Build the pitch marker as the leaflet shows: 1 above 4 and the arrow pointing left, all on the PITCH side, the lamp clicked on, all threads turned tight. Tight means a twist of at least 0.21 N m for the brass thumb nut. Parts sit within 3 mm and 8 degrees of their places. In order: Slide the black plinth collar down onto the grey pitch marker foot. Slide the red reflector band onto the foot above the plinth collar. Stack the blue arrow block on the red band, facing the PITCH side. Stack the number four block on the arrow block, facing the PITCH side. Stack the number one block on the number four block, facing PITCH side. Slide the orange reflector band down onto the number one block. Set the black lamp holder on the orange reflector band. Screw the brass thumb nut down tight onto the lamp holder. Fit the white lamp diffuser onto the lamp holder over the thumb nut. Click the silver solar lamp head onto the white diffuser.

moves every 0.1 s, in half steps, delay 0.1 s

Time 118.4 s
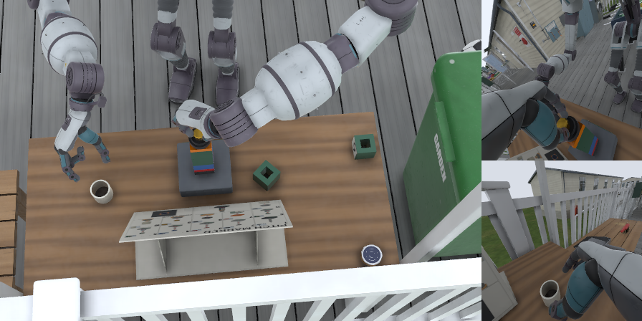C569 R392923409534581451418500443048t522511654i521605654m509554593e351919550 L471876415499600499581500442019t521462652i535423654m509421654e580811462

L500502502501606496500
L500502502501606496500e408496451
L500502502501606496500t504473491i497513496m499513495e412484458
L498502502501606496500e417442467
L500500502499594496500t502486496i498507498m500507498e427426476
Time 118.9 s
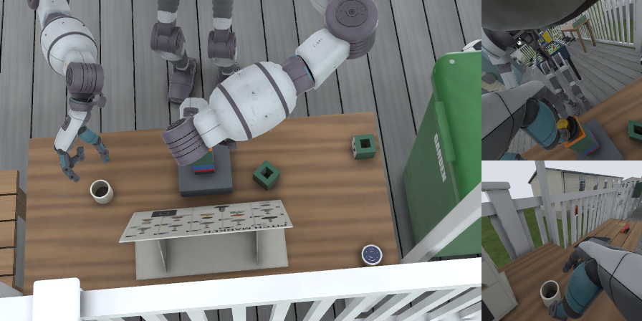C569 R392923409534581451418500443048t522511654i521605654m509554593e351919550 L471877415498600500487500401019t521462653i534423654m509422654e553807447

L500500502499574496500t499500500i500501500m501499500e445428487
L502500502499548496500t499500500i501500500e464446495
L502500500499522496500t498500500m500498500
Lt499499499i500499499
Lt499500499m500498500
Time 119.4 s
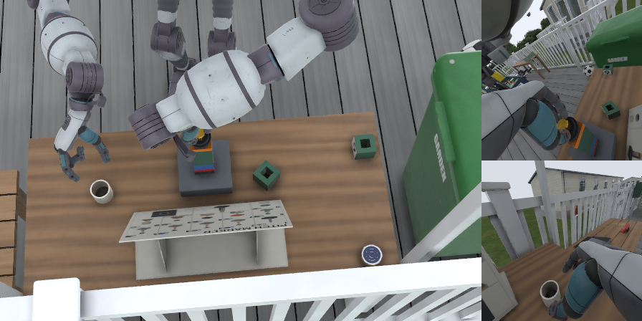C569 R392923409534580451418500443048t522511654i521605654m509554593e351919550 L471877416500600500442500418024t521465653i535422654m509421654e545796445

L502500500500500500500t499504499i500495500m500495500
Lt500505500i500493501m500494500
hold
L498500500500488500500t501502501
L498500500500466500500i499498500
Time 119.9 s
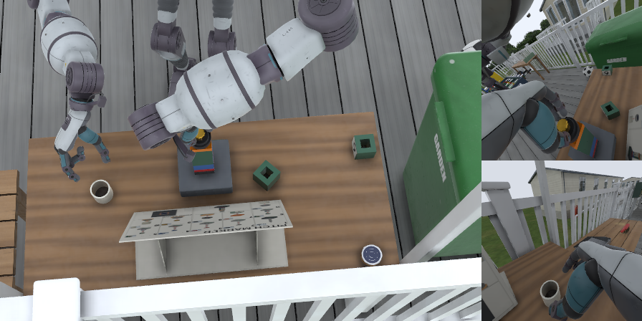C569 R392923409534581451418500443048t522511654i521605654m509554593e351919550 L471877416500600500442500419034t520470653i535416654m509415654e545796445

L500500500500438500500i499499500e525506507
L502502500498414500500
L502500498498400500500e564506525
L502498498500394502500e579506534
L502498500499394504500e588502542
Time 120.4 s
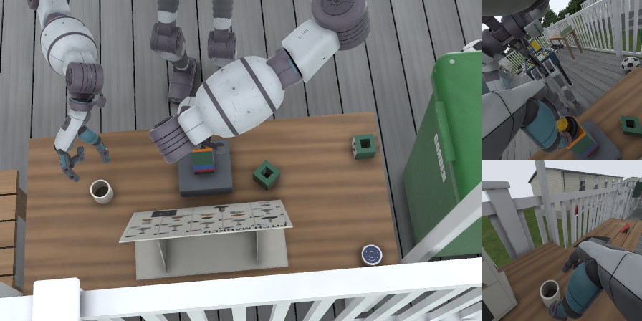C569 R392923409534581451418500443048t522511654i521605654m509554593e351919550 L471877416502600500500500400036t521471653i534414654m509414654e554798448

L502502500499394504500e592500549
L502500500499394504500e597496558
L504500501499394504500e596492564
L502498500497398504500e583480563
L502498502497406504500e568470558
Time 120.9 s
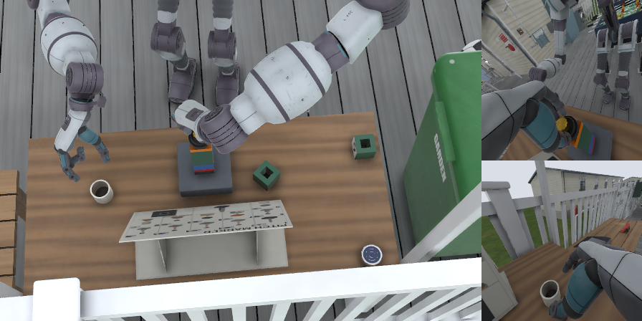C569 R392923409534580451418500443048t522511654i521605654m509554593e351919550 L471877415502600501584499446036t521471653i534414654m509414654e576796461

L500496502497414504500
L500498502497428504500e533454541
L500500502497442504500
L500498500497446504500e500440522
L500500500498448502500
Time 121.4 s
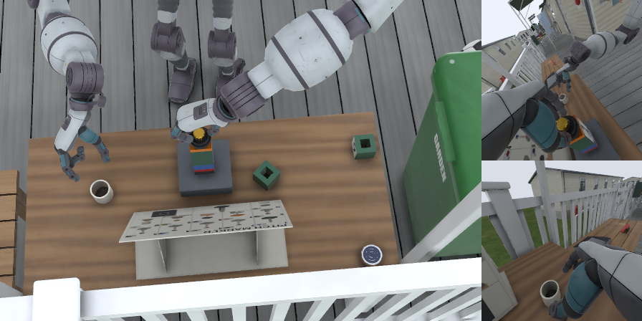C569 R392923409534580451418500443048t522511654i521605654m509554593e351919550 L471877416501600501599499517036t521471653i534414654m509414654e587785472

L500498500498454500500
L500498502498458500500e478440508
L500500502498460500500e495474507
L500500502498460500500e507508504
L500500500498456500500e520538500
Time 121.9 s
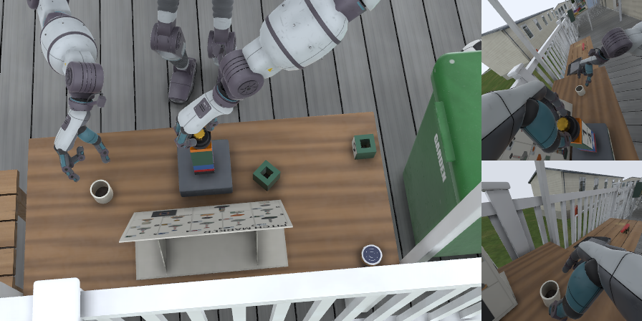C569 R392923409534580451418500443048t522511654i521605654m509554593e351919550 L471877416500600501582499557036t521471653i534414654m509414654e583770475

L498498500498446500500e524566492
L498500502498436500500e523580486
L500500500498430500500e507584477
L500500500498422498500e477562461
L498500500498412498500
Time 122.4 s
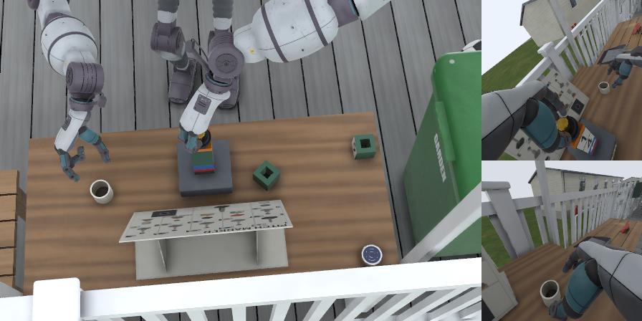C569 R392923409534581451418500443048t522511654i521605654m509554593e351920550 L471877416499600501542499591036t521471653i534414654m509414654e588787473

L494498501498406498500e419492437
L495506503498400498500t500499500
L496500501499396496500t500495500i500504500m500503500e393492430
L498500502501394496500t500492500i500507500m500507500e390492436
L498500502501410494500t500490500i500510500m500510500
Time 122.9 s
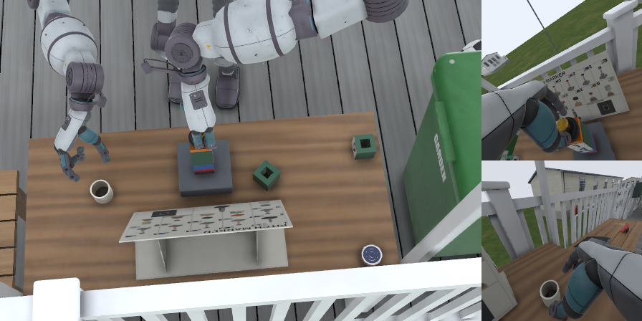C569 R392923409534581451418500443048t522511654i521605654m509554593e351919550 L471877416498600500455499589034t521469653i534415655m509415654e569789458

L498500502501430494500t500499500i500505500m500504500
L500500502501458496500t501502500i500504500
L500502502503484496500t502490497i499503498m500503498
L502502502503512496500t503477493i499508497m499509496
L500500502502540498500t503475493i498509497m499510496e524484513
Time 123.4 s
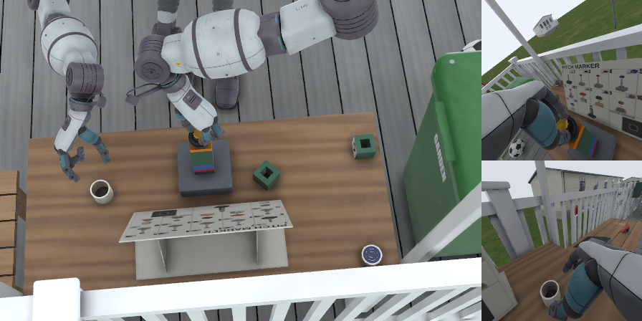C569 R392923409534581451418500443048t522511654i521605654m509554593e351920550 L471877416499600500415500553023t521465653i534423655m509421654e555791450

L502498502500568500500t502474492i498511497m499511496
L504498501500590500500t502472490i498513496m500513495e579492542
L504500499502600500500t502470489i498516495m500514494
L504500499502602502500t502471489i498515495e603504565
L504500499502600502500t502472490i498513496m499512495
